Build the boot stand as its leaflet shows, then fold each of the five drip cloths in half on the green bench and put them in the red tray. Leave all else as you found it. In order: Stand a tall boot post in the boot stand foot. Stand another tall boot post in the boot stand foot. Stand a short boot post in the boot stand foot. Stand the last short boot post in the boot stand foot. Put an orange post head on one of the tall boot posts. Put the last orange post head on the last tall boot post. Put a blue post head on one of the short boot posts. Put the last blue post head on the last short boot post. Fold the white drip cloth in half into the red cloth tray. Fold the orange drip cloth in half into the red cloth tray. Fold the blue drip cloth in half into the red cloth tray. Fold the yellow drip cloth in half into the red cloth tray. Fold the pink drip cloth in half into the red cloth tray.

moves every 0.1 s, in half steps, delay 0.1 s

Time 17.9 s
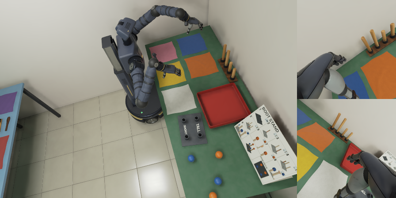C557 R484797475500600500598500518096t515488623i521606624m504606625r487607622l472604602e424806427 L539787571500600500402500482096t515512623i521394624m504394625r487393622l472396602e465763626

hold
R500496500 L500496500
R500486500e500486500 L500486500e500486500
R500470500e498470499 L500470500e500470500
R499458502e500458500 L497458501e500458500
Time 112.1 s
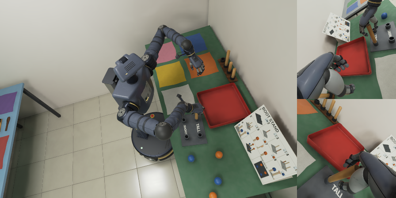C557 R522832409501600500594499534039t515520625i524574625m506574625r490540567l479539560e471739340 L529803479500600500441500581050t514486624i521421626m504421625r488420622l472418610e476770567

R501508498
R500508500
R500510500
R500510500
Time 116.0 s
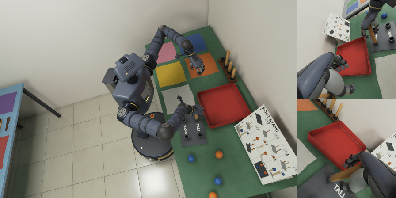C557 R522838409501600500594499534040t515519625i524574625m506574625r490540567l479539560e473743340 L529802479500600500441500581050t514486624i521421626m504421625r488420622l472418610e476770567

Ri500496500m500495500
Rt500505500i500496500m500495500
Rt500505500i500496500m500495500
Rt500505500i500496500m500495500
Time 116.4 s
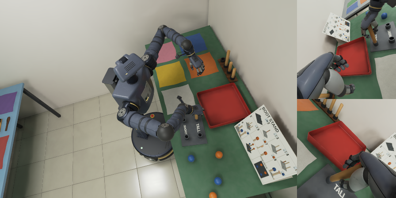C557 R522838409501600500594499534029t515525625i524570625m506569625r490540567l479539560e473743340 L529802479500600500441500581050t514486624i521421626m504421625r488420622l472418610e476770567

Rt500500499i500496500m500495500
Rt500499500i500496501m500495500
Ri500496501m500495500
Ri500495500m500494500
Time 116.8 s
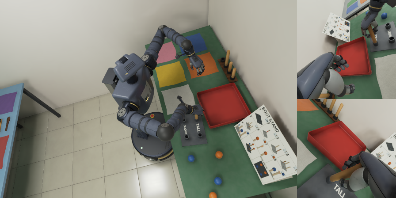C557 R522838409501600500594499534023t515526624i524565625m506563626r490540567l479539560e473743340 L529802479500600500441500581050t514486624i521421626m504421625r488420622l472418610e476770567

Ri500493500m500494500
Ri500493499m500494499
Rt500504499i500498499m500499499
Rt501512497i499497498m500496498r500500498l500500499
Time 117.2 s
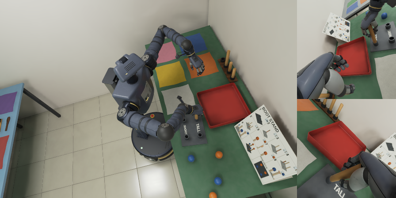C557 R522838409501600500594499534018t515525625i524559626m506557626r490540567l479539560e473743340 L529803479500600500441500581050t514486624i521421626m504421625r488420622l472418610e476770567

Rt501520495i498494497m499493496r500500497l500500497
Rt502523493i498490496m499490495l501500497
Ri498489496r500500497
Rm500490495r500500497l501501498
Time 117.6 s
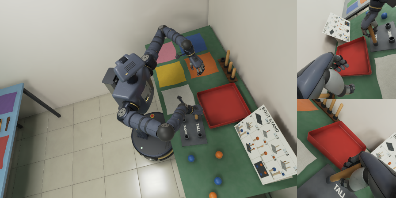C557 R522838409501600500594499534016t515528624i524560625m506557625r490540564l479539557e473743340 L529803479500600500441500581050t514486624i521421626m504421625r488420622l472418610e476770567

Rl501500498
Ri498489496r500500497l500500498
Rr500500497l500500498
hold
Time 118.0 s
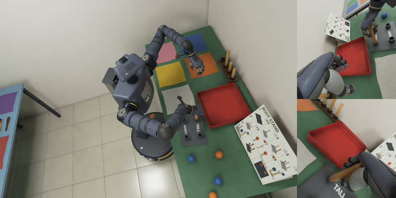C557 R522838409501600500594499534015t515528624i524560625m507557625r490540561l479540555e473743340 L529803479500600500441500581050t514486624i521421626m504421625r488420622l472418610e476770567

R500498500r500501497l500501498
R500496500
R500494500
R497494501r499501499l500501498
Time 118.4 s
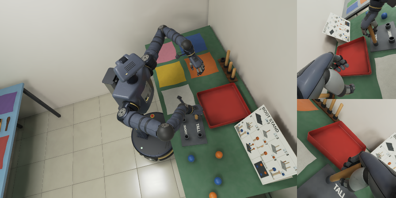C557 R522838409501600500594499534015t515528624i524560625m507557625r491541558l479540553e473743340 L529803479500600500441500581050t514486624i521421626m504421625r488420622l472418610e476770567

hold
hold
R500500500r500501499
hold
hold
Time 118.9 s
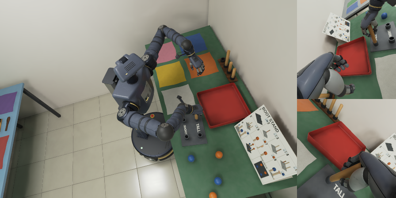C557 R522837409501600500594499534015t515528624i524560625m507557625r490542556l478541551e473742340 L529803479500600500441500581050t514486624i521421626m504421625r488420622l472418610e476770567

R500494500
R500488500
R500480500
R500474500
R500470500
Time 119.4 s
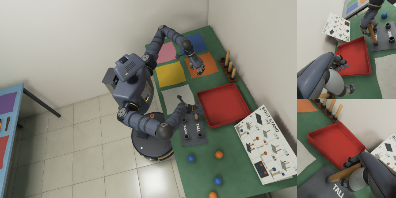C557 R522835409501600500594499534015t515528624i524560625m507557625r490542556l478541551e472741340 L529803479500600500441500581050t514486624i521421626m504421625r488420622l472418610e476770567

R498472499
R500478500
R500484500
hold
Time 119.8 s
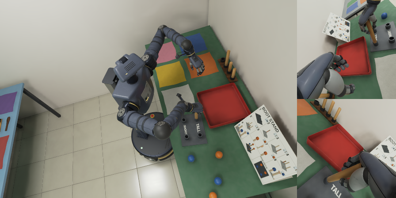C557 R522829409501600500594499534015t515528624i524560625m507557625r490542556l478541551e470736340 L529803479500600500441500581050t514486624i521421626m504421625r488420622l472418610e476770567

hold
hold
hold
R498504499e502496505
R498506499e503500503
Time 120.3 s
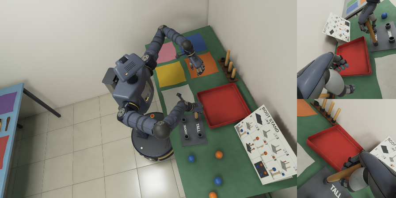C557 R522828409501600500594499534015t515528624i524560625m507557625r490542556l478541551e469735340 L529803479500600500441500581050t514486624i521421626m504421625r488420622l472418610e476770567

R500508500
R500510500
R500510500
R500500500
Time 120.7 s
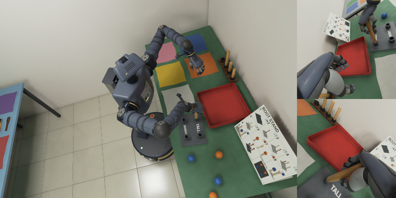C557 R522830409501600500594499534015t515528624i524559625m507557625r490542556l478541551e470736340 L529802479500600500441500581050t514486624i521421626m504421625r488420622l472418610e476770567

hold
R500500500
hold
hold
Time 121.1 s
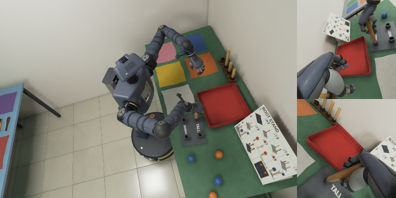C557 R522829409501600500594499534015t515528624i524559625m507557625r490542556l478541551e470736340 L529803479500600500441500581050t514486624i521421626m504421625r488420622l472418610e476770567

hold
hold
R499498497
hold
R499498497
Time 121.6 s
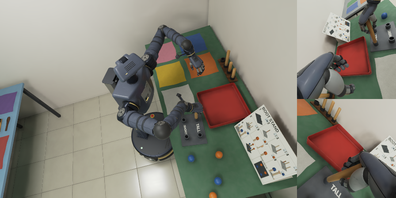C557 R522829409501600500594499534015t515528624i524560625m507557625r490542556l478541551e470736340 L529803479500600500441500581050t514486624i521421626m504421625r488420622l472418610e476770567

R499498497
R499502497
R500506500
R500508500
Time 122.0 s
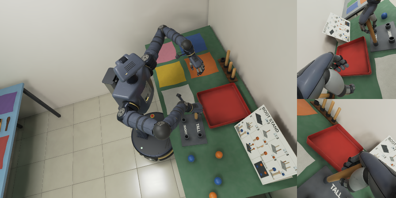C557 R522829409501600500594499534015t515528624i524560625m507557625r490542556l478541551e469736340 L529803479500600500441500581050t514486624i521421626m504421625r488420622l472418610e476770567

R500508500
R498510499
R498512499
R500512500
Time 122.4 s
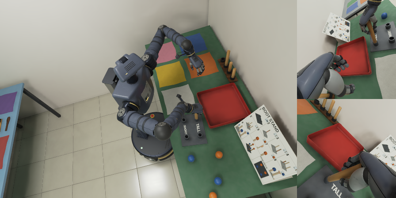C557 R522832409501600500594499534015t515528624i524560625m507557625r490542556l478541551e470738339 L529803479500600500441500581050t514486624i521421626m504421625r488420622l472418610e476770567

R502512501
R500510500
R500510500
R500512500
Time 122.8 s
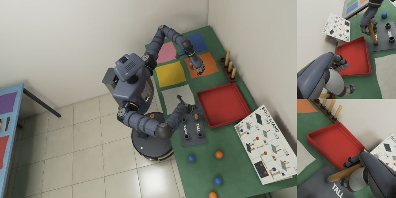C557 R522834409501600500594499534015t515528624i524560625m507557625r490542556l478541551e471740339 L529803479500600500441500581050t514486624i521421626m504421625r488420622l472418610e476770567

R502512501
R502510501
R500510500
R500512500
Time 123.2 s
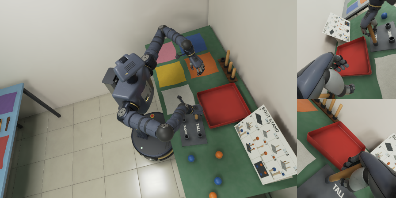C557 R522837409501600500594499534015t515528624i524560625m507557625r490542556l478541551e472742339 L529803479500600500441500581050t514486624i521421626m504421625r488420622l472418610e476770567

R500512500
R500510500
R498512499
R500500500
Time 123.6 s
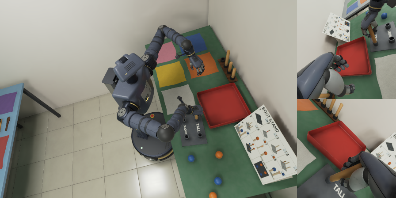C557 R522838409501600500594499534015t515528624i524559625m507557625r490542556l478541551e473744339 L529802479500600500441500581050t514486624i521421626m504421625r488420622l472418610e476770567

hold
R500500500
hold
hold
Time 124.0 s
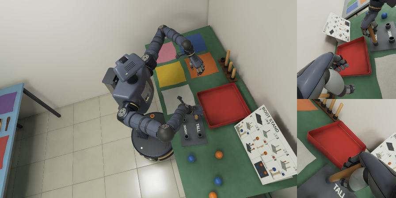C557 R522838409501600500594499534015t515528624i524559625m507557625r490542556l478541551e473744339 L529803479500600500441500581050t514486624i521421626m504421625r488420622l472418610e476770567

hold
R500504500t503521494r500501499
R500510500
R498514499
R499518497
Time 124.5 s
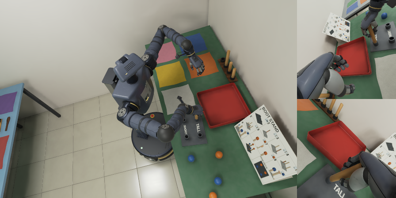C557 R522838409501600500594499534015t515528624i524559625m507557625r490543556l478541551e473745339 L529802479500600500441500581050t514486624i521421626m504421625r488420622l472418610e476770567

R499522497
R499524497
R499528497t502522493i498490497
R497530497
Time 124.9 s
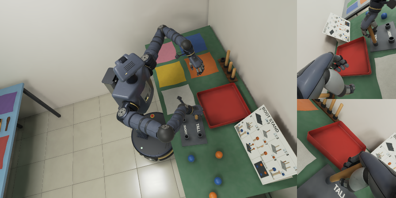C557 R522839409502600500594498534015t515527625i524559625m507556624r490543556l478541551e473746339 L529802479500600500441500581050t514486624i521421626m504421625r488420622l472418610e476770567

R497532497
R497536497
R497538497
R495540496
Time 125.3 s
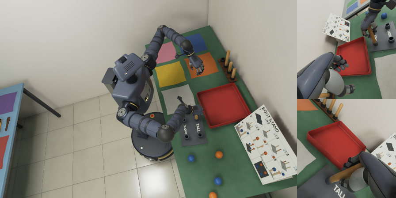C557 R523839409502600500594498534015t515526625i524558625m507555624r490543556l478541551e474746339 L528802480501600500441500581050t514486624i521421626m504421625r488420622l472418610e476770567

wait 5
R496534494
R496528494
R495524496
R495518496
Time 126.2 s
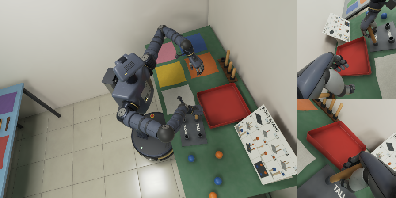C557 R523839409502600500594498534015t515526624i524558625m507556624r490543556l478541551e474746339 L529802480500600500441500581050t514486624i521421626m504421625r488420622l472418610e476770567

R495512496
R497508497
R499506497e501496503
R498504499
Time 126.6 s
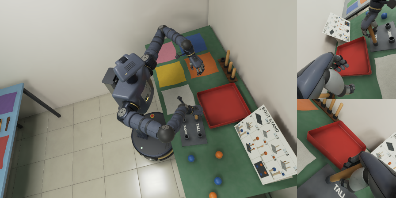C557 R522839409502600500594499534015t515527624i524558625m507556624r490543556l478541551e473746338 L529802479500600500441500581050t514486624i521421626m504421625r488420622l472418610e476770567

R498502499
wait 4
R498502499
R498500499
hold
R498498499
hold
hold
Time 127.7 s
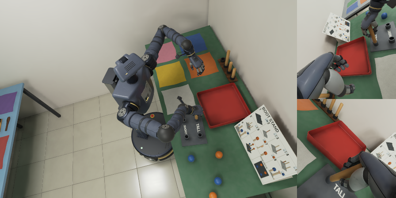C557 R522839409501600500594499534015t515527624i524559625m507556625r490543556l478541551e473745339 L529802479500600500441500581050t514486624i521421626m504421625r488420622l472418610e476770567

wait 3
R500498500
R500496500
hold
R498496499
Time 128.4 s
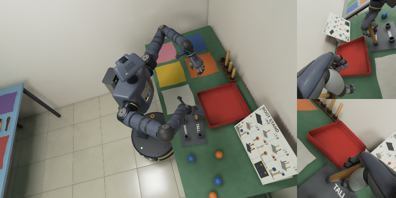C557 R522838409501600500594499534015t515527624i524559625m507556625r490543556l478541551e473744339 L529802479500600500441500581050t514486624i521421626m504421625r488420622l472418610e476770567

hold
hold
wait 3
R500492500
R500484500
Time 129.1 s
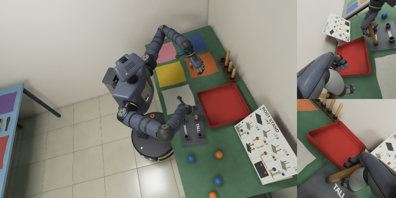C557 R522838409501600500594499534015t515527624i524559625m507556625r490543556l478541551e473744339 L529803479500600500441500581050t514486624i521421626m504421625r488420622l472418610e476770567

R497476501
R497468501499500502500
R500462500
R500460500501498503500e483460506
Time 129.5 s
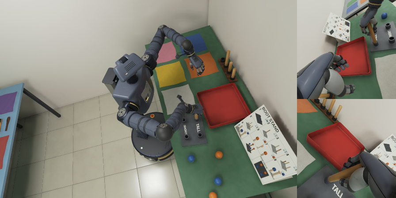C557 R522833409501600500594499534015t515527624i524559625m507556625r490543556l478541551e471740339 L529803479500600500441500581050t514486624i521421626m504421625r488420622l472418610e476770567

R498462499e483462506
R500466500e485468505
R500474500e488478504
R500482500
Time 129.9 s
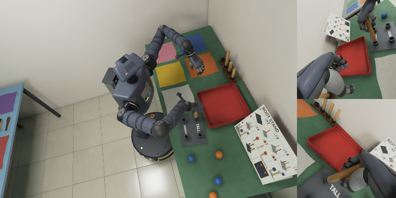C557 R522826409500600500594500535015t515527624i524559625m507556625r490543556l478541551e468733340 L529802479500600500441500581050t514486624i521421626m504421625r488420622l472418610e476769567

R500490500
hold
hold
hold
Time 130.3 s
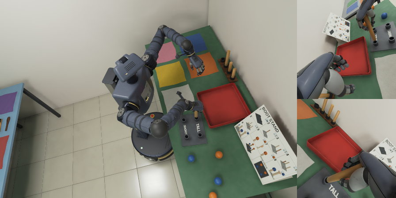C557 R522823409500600500594500535015t515527624i524559625m507556625r490543556l478541551e467731340 L529802479500600500441500581050t514486624i521421626m504421625r488420622l472418610e476770567

R501502498
R503506499
R503510499
R503512499
R503510499
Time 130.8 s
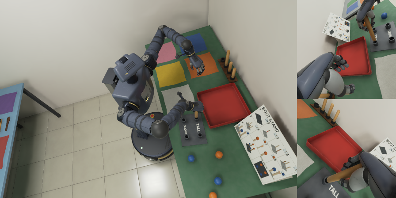C557 R523824409500600500594500535015t515527625i524559625m507556625r490543556l478541551e467732340 L529803479500600500441500581050t514486624i521421626m504421625r488420622l472418610e476770567

R500510500
R498512499
R498512499
R500510500
